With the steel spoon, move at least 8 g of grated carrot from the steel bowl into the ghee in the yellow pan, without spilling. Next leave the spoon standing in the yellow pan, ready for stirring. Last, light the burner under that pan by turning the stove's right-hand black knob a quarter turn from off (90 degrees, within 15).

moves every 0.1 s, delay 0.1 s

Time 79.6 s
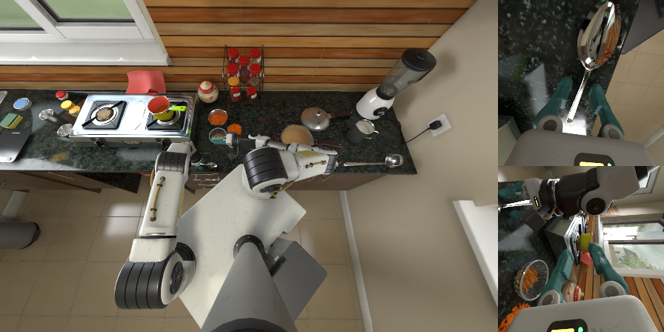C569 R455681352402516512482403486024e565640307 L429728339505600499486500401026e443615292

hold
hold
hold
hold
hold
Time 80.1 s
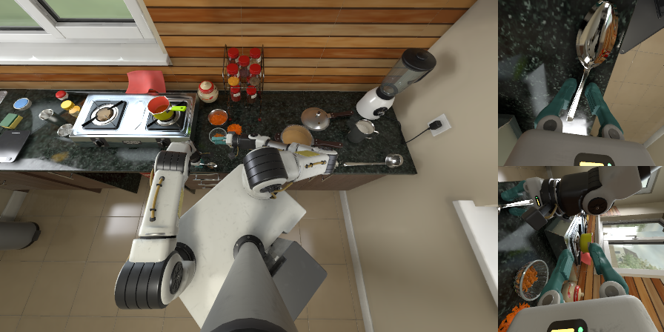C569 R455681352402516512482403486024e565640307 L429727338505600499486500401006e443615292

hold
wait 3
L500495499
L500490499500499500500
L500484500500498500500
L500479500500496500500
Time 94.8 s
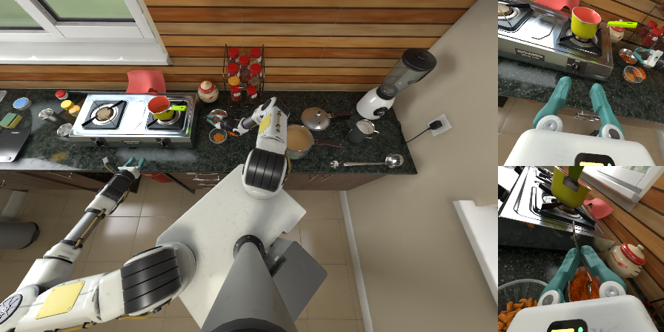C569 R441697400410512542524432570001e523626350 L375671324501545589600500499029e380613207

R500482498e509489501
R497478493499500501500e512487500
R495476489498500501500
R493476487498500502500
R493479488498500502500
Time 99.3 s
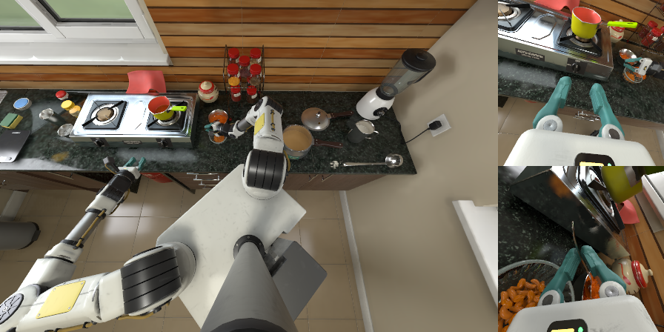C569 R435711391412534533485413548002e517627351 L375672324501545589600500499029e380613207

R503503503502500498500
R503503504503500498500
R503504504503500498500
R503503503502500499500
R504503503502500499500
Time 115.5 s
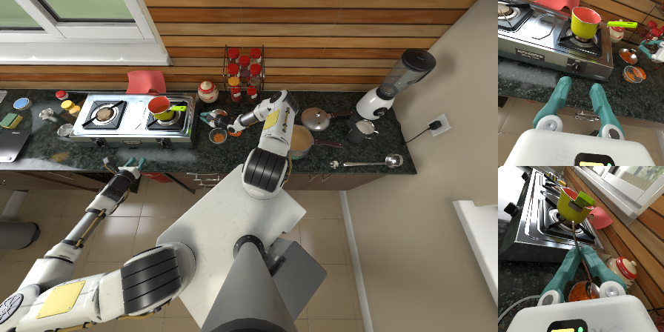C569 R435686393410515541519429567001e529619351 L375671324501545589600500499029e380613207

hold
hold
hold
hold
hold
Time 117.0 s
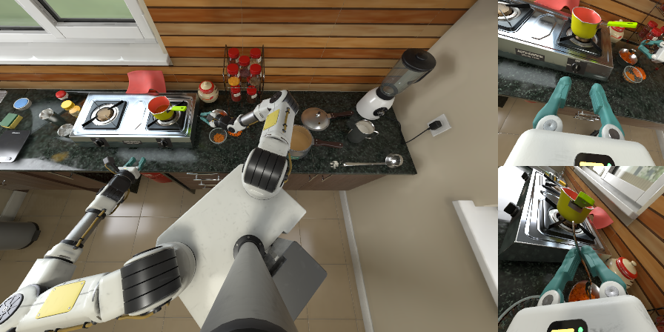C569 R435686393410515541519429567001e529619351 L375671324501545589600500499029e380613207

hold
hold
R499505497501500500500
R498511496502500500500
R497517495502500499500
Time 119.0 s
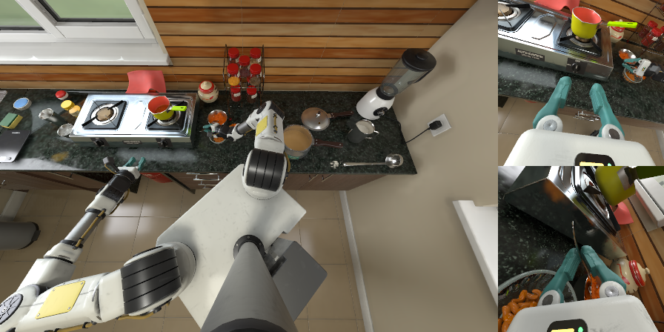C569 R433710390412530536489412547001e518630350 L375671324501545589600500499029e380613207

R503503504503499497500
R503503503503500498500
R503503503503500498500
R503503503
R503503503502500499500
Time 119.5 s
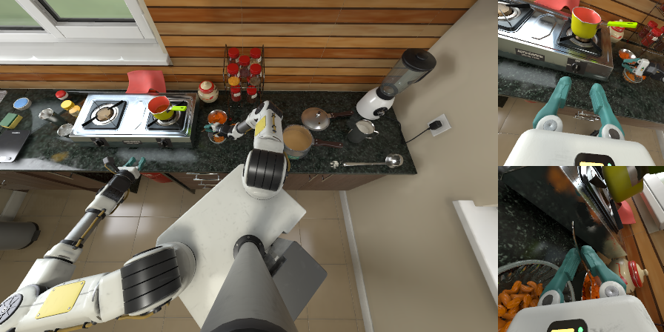C569 R434712392413532537485410542001e517631350 L375671324501545589600500499029e380613207

R503503503503500498500
R503503503
R502502503502501499500
R503502503502501499500
R503502503502500498500
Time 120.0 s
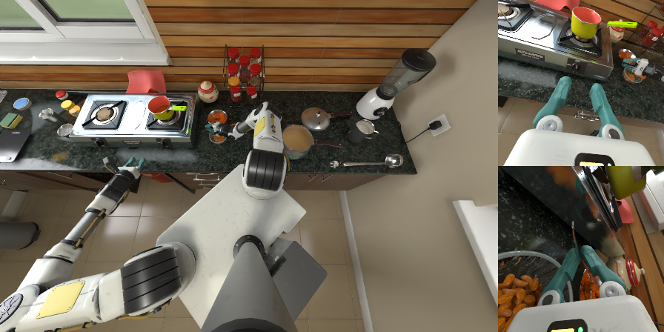C569 R435714395414532539483409537001e517632350 L375671324501545589600500499029e380613207

R503503503502500498500
R503503503502500498500
R503502503503500499500
R503501502503500499500
R502501501502500499500
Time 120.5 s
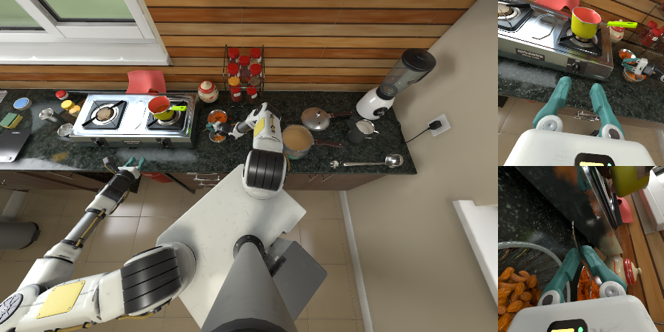C569 R436715396414532540481408533001e516633350 L375671324501545589600500499029e380613207

hold
hold
hold
R501499499500500499500
R501498499501500499500
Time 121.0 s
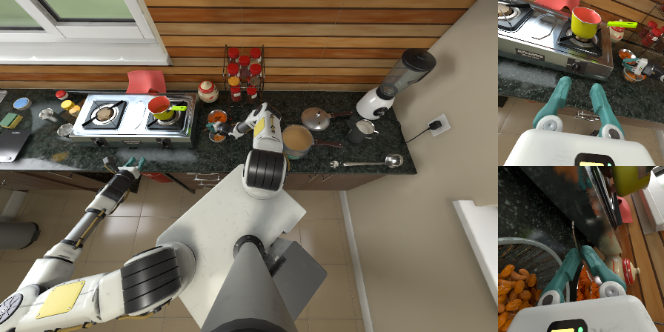C569 R436715396415533541480408532001e516632350 L375671324501545589600500499029e380613207

R501497499
R501496500502500500500
R501495500502500499500
R500495499502500499500
R500496498502500499500
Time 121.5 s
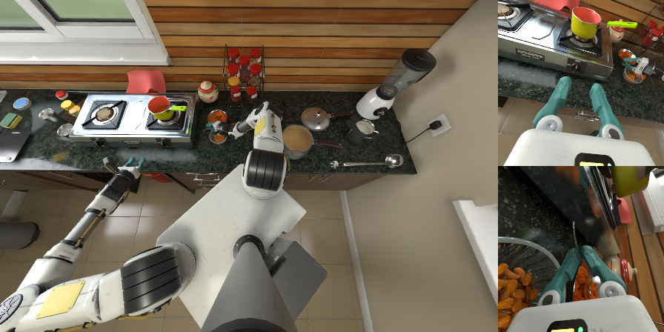C569 R436713396415533541478407530001e517631350 L375671323501545589600500499029e380613207

R500496498503500499500
R500496498503500499500
R500496498502500499500e504501499
R500495497502500499500
R499494496503500498500
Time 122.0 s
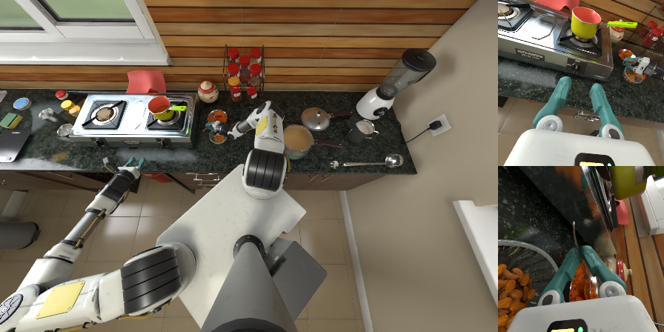C569 R436712396416533543476406526001e519631349 L375671323501545589600500499029e380613207

R499493495503500498500
R499493495503500499500
R499492494504500499500
R499491493505500499500
R499490492506501501500
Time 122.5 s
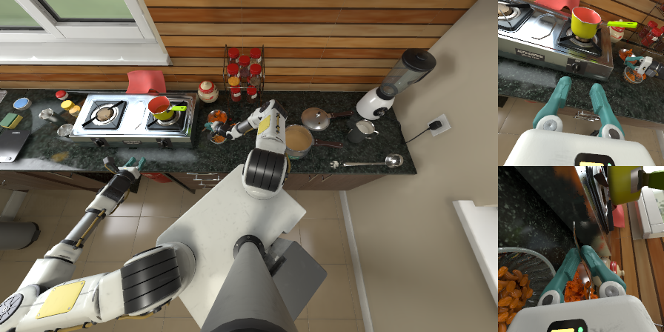C569 R435708393417533545474406520001e522629350 L375671323501545589600500499029e380613207

R498489491507501503500
R498488491508501504500
R498489491508501504500
R499490492506501503500
R500492493505501502500
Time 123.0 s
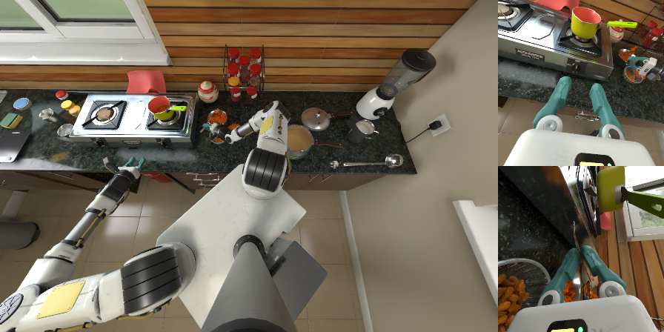C569 R434703389417523550479403509001e525630349 L375671324501545589600500499029e380613207

R500495496
R500497498502500501500
hold
hold
hold
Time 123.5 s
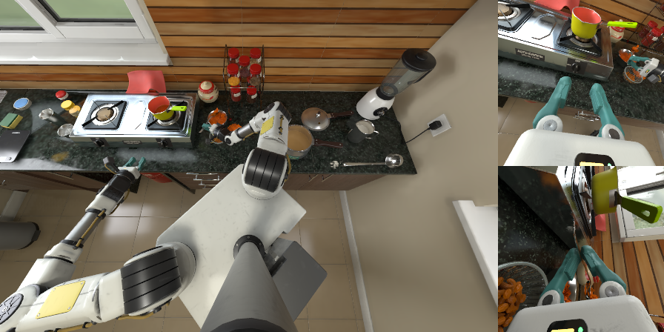C569 R434702388416520551480402506001e525631349 L375671324501545589600500499029e380613207

hold
hold
hold
R500497498496500502500
R499495497492500505500
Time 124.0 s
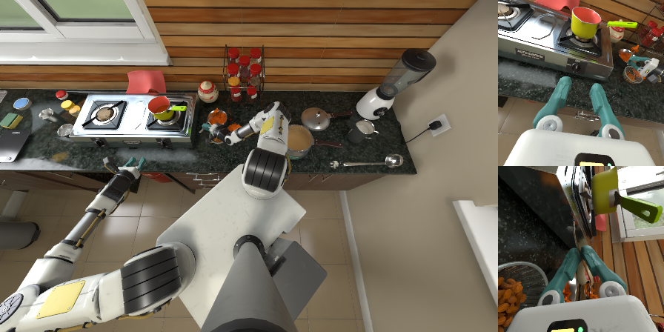C569 R434702388416520551481402508001e525630349 L375671324501545589600500499029e380613207

R498492496489500508500
R499490496487501509500
R500490497486501510500e507500498
R500491498486500510500
R501492499485500510500
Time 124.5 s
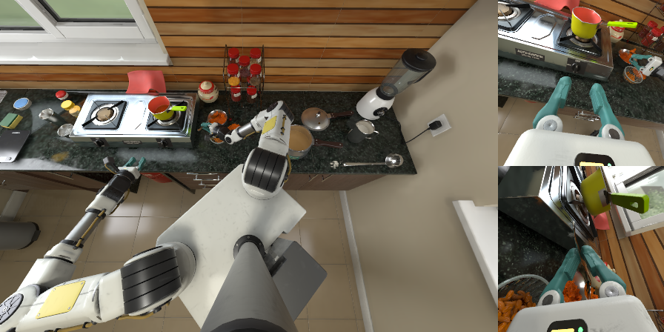C569 R433698387414518547497405531001e528630348 L375671324501545589600500499029e380613207

R502492501485501510500
R502492502485501510500
R502493502486501510500
R504494503486501510500
R504496504487501510500
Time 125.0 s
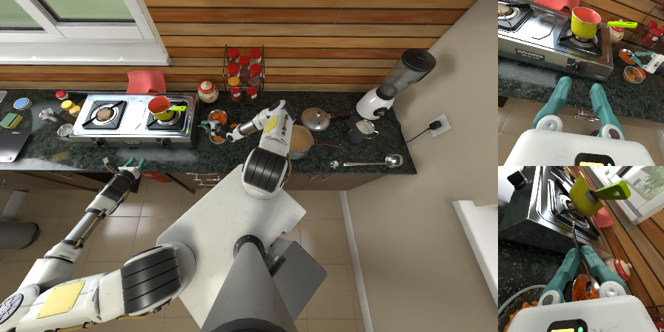C569 R434695388411515544513418555001e529628348 L375671324501545589600500499029e380613207

R504500503491500507500
R502506500495500503500
R500511498500500500500
R499514497503500499500
R500515497505501498500e495514496
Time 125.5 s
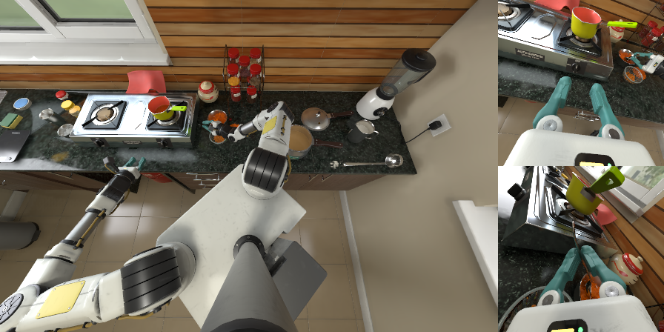C569 R435698389411513543518423561001e528630348 L375671324501545589600500499029e380613207

R500514498505501497500e496513496
R501511500505500497500e496509497
R503509502505500497500
R504507504505500497500
R504506505505500497500
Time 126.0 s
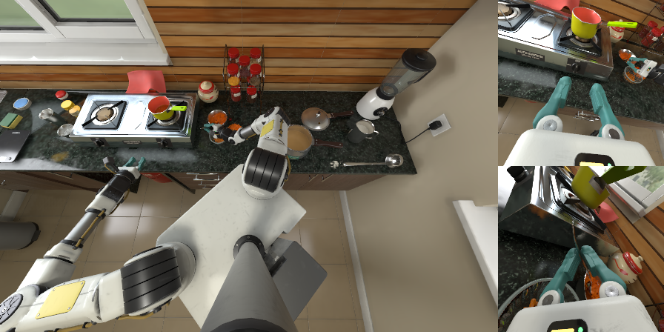C569 R435705389411513545514417553001e525635347 L375671324501545589600500499029e380613207

R504505506504500497500
R504504505503500498500
R504503505503500498500
R504502505503500498500
R504502506503501498500
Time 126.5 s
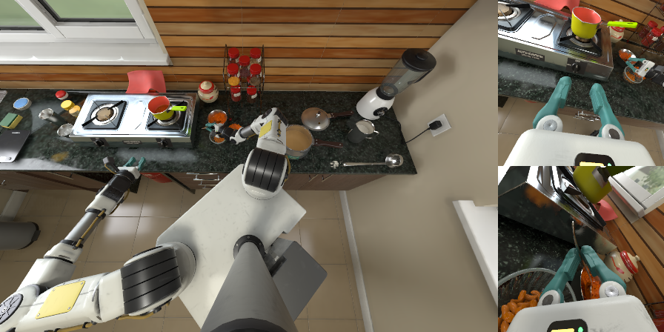C569 R437707393412514545511413548001e523636347 L375671324501545589600500499029e380613207

R504501505503501498500
R504501505503500499500
R504500505502500499500
R503500504502500499500
R503499503502500499500
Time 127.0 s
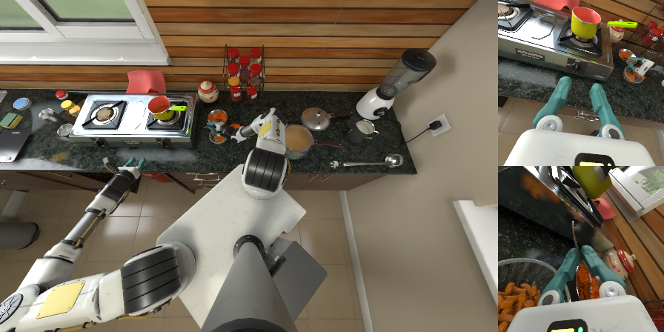C569 R439708395412514546509411544001e522637347 L375671324501545589600500499029e380613207

R502499502503500499500
R502499501503500498500
R501499500504500498500
R501498499504500498500
R500498498504500498500
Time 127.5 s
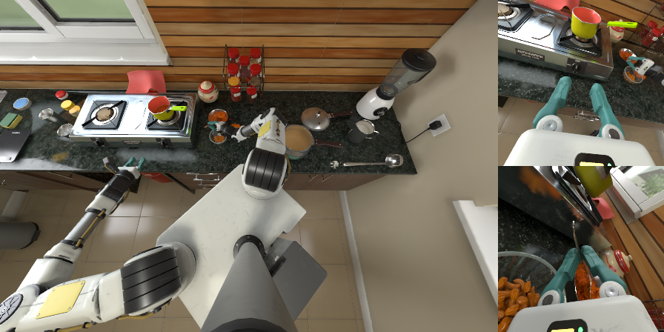C569 R439708396413514547506408539001e522637347 L375671324501545589600500499029e380613207

R500499498505500497500
R500499498505500497500
R499499498505500497500
R499499498506500497500
R499499497506500497500
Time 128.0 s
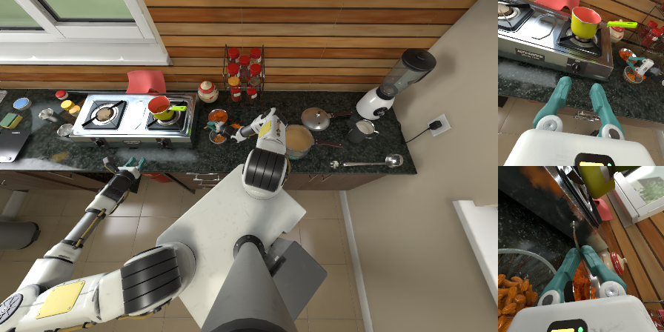C569 R439708396414515548501405531001e523637346 L375671324501545589600500499029e380613207

R500499497506500497500
R499500496506500497500
R499500495506500497500e502504497
R498499495506500496500e503504497
R498498495506500497500
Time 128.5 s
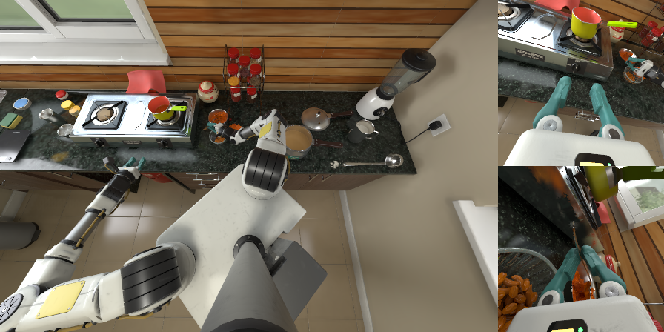C569 R438709394414515550495402520001e524638345 L375672324501545589600500499029e380613207

R497496494505500497500
R496495493504500498500
R496494493504500498500
R495493492505500498500
R495491492505500497500
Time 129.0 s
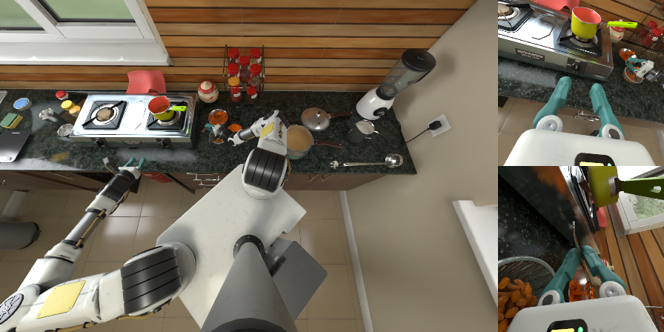C569 R436707391415514551491401512001e525638345 L375672324501545589600500499029e380613207

R494490491505499497500
R494490492506499497500
R495491493505500498500
R496493494504500498500
hold
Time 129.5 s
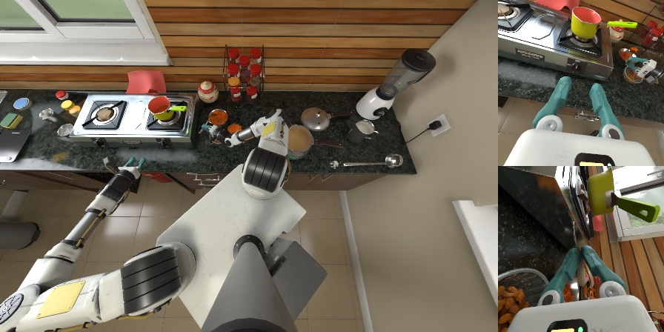C569 R433703387416514552486401504001e527637345 L375672324501545589600500499029e380613207

hold
hold
hold
hold
R500499499
Re489490508
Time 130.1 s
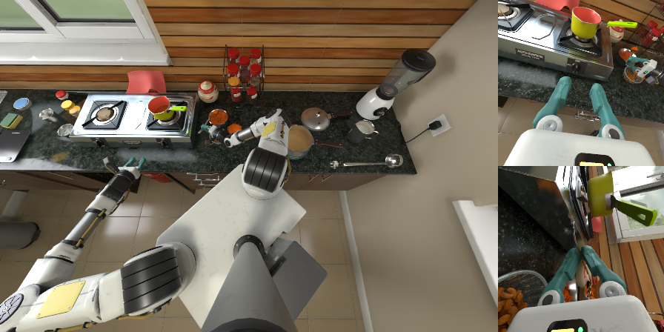C569 R433702387416514552485401503001e527637346 L375672324501545589600500499029e380613207

Re476480515
Re468475516
Re464476513
Re464479509
R500495499e472482506
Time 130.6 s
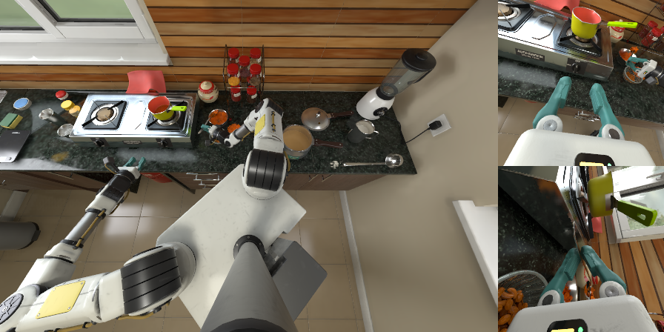C569 R433702387415514551486401503001e512625352 L375671324501545589600500499029e380613207

R499490498e483484504
R499483497501500500500
R499476496501499500500
R498468495501498500500
R497462494501498500500
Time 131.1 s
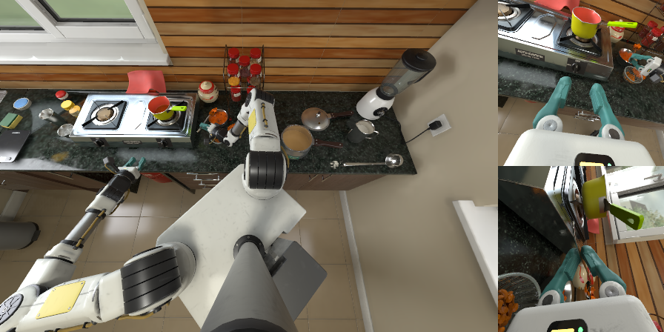C569 R432695386415514551485401503001e509614354 L375671323501545589600500499029e380613207

R494460494501498501500
R491460494501498501500
R486460495500498501500
R481461496499498501500
R475463496498499501500
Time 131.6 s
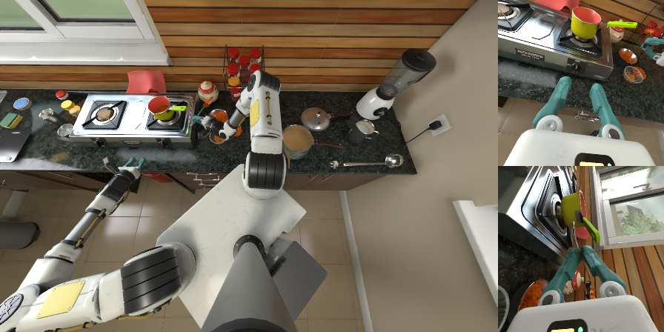C569 R427675384414514549486401502001e510598354 L375671324501545589600500499029e380613207

R472465497498500501500
R468470497498500502500
R465476497498500502500
R462484497498500502500
R459491496497500501500
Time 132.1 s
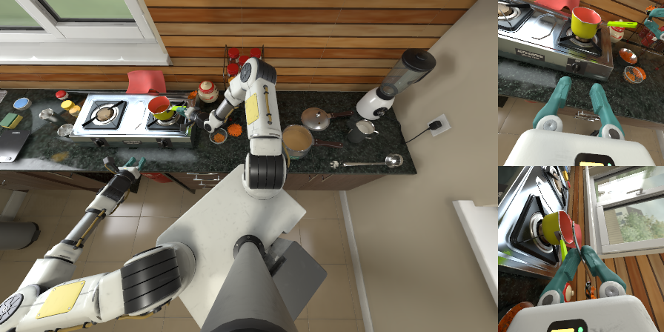C569 R411660383413513548488401506001e502591352 L375671324501545589600500499029e380613207

R457496496497500501500
R457499497497500501500
R457500497498500502500
R457500496497500502500
R458501497496499502500
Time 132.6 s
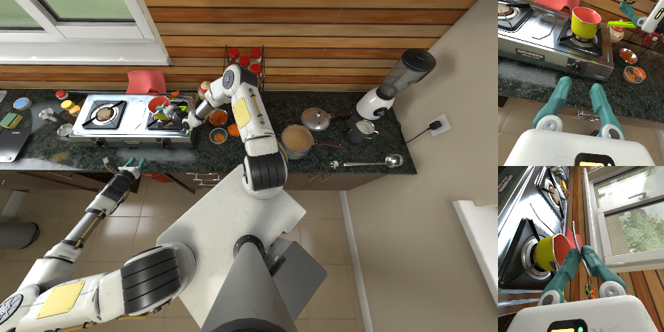C569 R388659381413513547491401511001e488598350 L376671323501545589600500499029e381613207

R461503498494499503500
R466504499492498505500
R470505501490497507500
R477504504487496508500
R484503506484496510500
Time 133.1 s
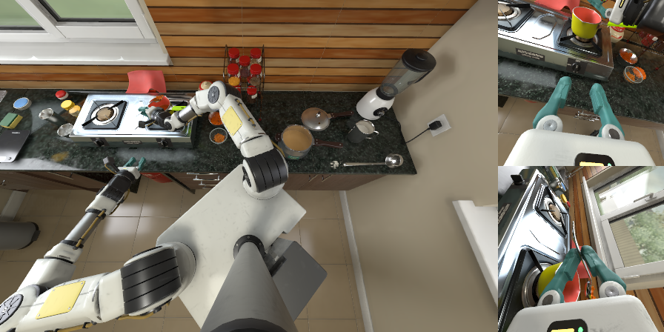C569 R368661382410512542499403525001e478610346 L376671323501545589600500499029e381613207

R492500509482497511500
R498496511479499511500
R503493513477501511500
R506491515476501512500
R508492516476501512500
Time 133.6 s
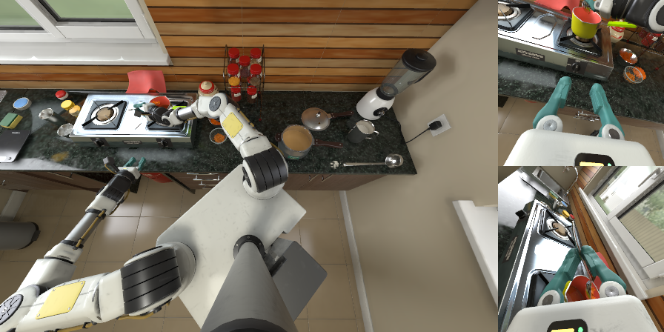C569 R364660387407508536516420558001e479618346 L376671323501545589600500499029e381613207

R510493519476502511500
R510495520477502510500
R510496520478502510500
R509498518480502509500
R508500516483502507500
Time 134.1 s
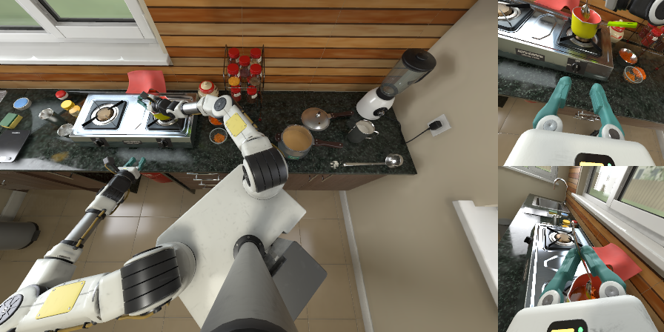C569 R368657397407505536530455584001e481621346 L376671323501545589600500499029e381613207

R506500512488502505500
R505500508492501503500
R503499503496501502500
hold
R501495496502499499500
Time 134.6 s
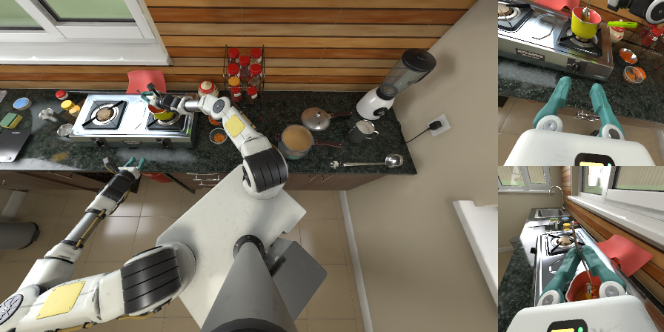C569 R370658402407505537534471589001e479622345 L376671323501545589600500499029e381613207

R499491493505498497500
R497485488511496494500
R496481482516494492500
R500477479520494490500
R505477478522494489500e517478510
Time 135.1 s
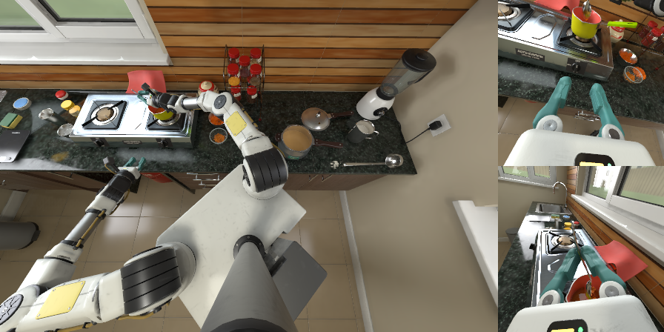C569 R369653398406507533527456586001e482617347 L376671323501545589600500499029e381613207

R514480481521496490500e520474510
R523484484518499491500
R530489488515501493500
R535491491513503494500
R537494494511504495500
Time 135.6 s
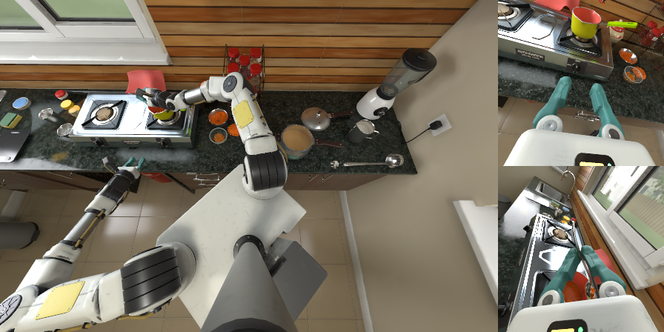C569 R378644389407512534514425565001e494597352 L376671323501545589600500499029e381613207

R539496496510504495500
R540499498508503497500
R543502500505502498500
R545504502
R547506503
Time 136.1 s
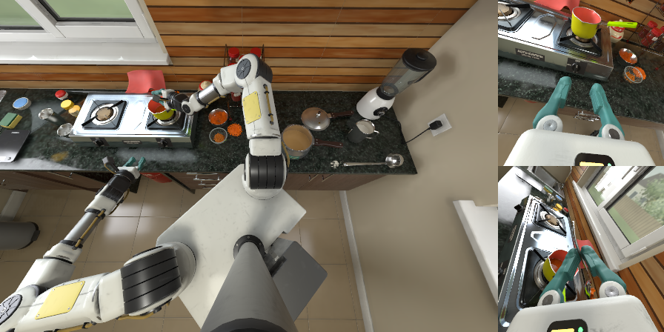C569 R399643388410513541512416553001e508587352 L376671323501545589600500499029e381613207

R547507504499500501500
R546509504
R543512503498500501500
R538516503497500502500
R530523503496500502500e517514501
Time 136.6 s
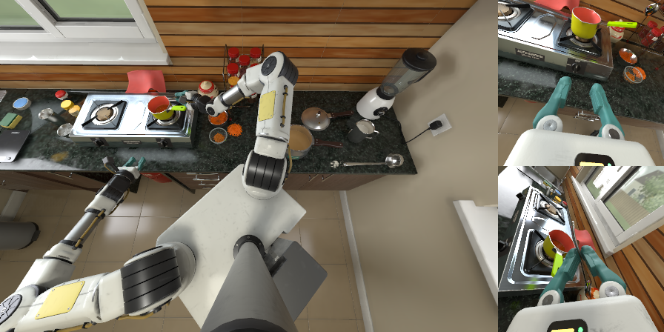C569 R422648390410514541512417555001e524588350 L375671323501545589600500499029e380613207

R524529503495500502500
R517534502495501502500
R513538502494501503500
R511540502493501503500
R511539502493501502500
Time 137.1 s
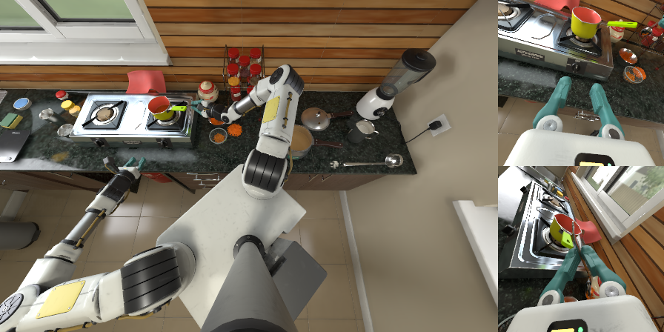C569 R431666391409513540517424562001e527602352 L375671324501545589600500499029e380613207

R510536502494501502500
R509531501495501502500
R507523501496501501500
R505515500
R503508500
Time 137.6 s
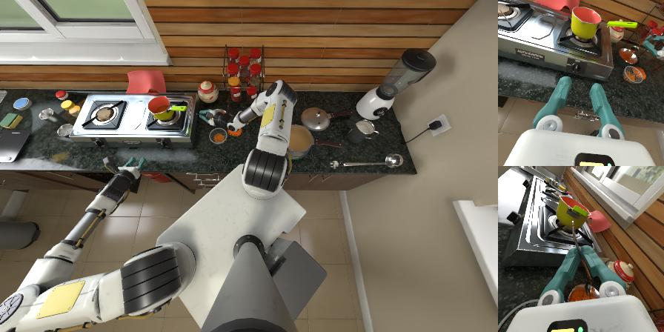C569 R435682393409514540520431569001e525612352 L375671323501545589600500499029e380613207

R501502499
hold
hold
hold
hold
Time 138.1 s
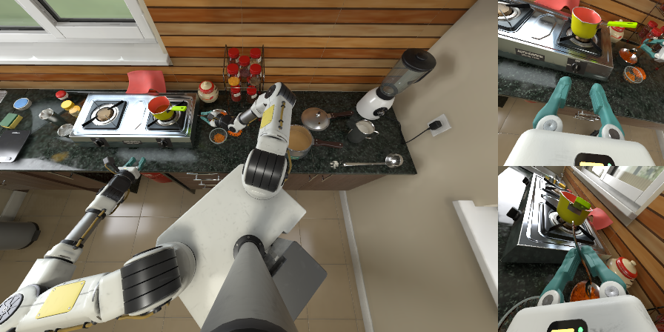C569 R436684393409514540520431569001e525613353 L375671323501545589600500499029e380613207

R499502503497501502500
R498505507493501505500
R496508510491501507500
R496511511490502507500
R497513508493502504500
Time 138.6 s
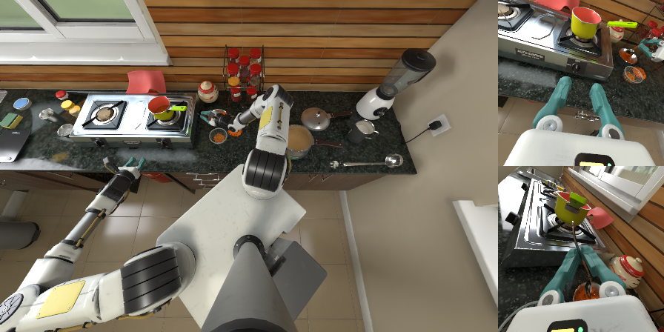C569 R434686396409511540526439575001e522618353 L375671324501545589600500499029e380613207

R498514504497502502500
R499515500500501500500
R500515497502500499500
R499513495505499496500
R497512493507499495500
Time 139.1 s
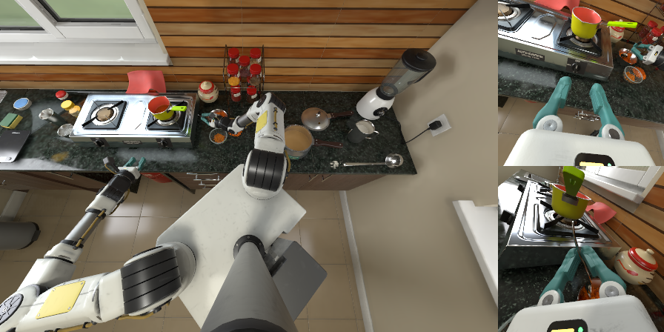C569 R433694398409511541528442577001e518625352 L375671323501545589600500499029e380613207

R496511492509498493500
R497511492511497492500e496507499
R497511492511497491500e497506499
R497510492510497492500
R497509493509497492500
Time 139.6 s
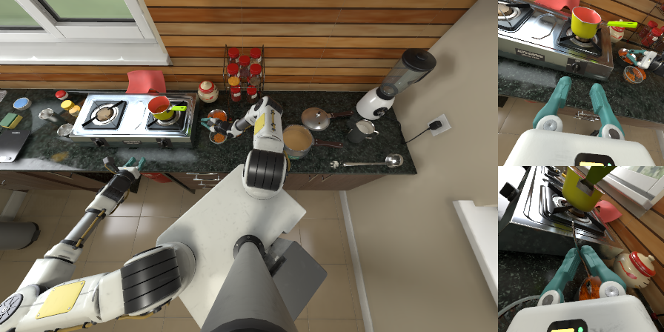C569 R431701394409516539516426566001e516627351 L375671323501545589600500499029e380613207

R497510493508498492500
R498510494508498492500
R499510494508497492500
R500509497507496492500
R501509499505496491500
